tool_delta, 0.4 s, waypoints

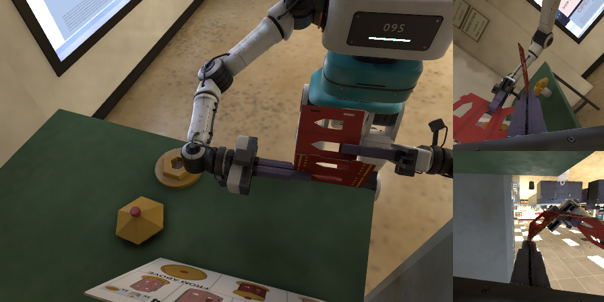R 139 579 389, 97 0 -23, 22 -15 96, 1. L 259 618 486, -97 0 23, 16 70 69, 1. Base. Camera 755, -5 78 62, 100 6 0

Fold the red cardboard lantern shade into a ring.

R487491498500500556499 L513508499499500555499 B500500500
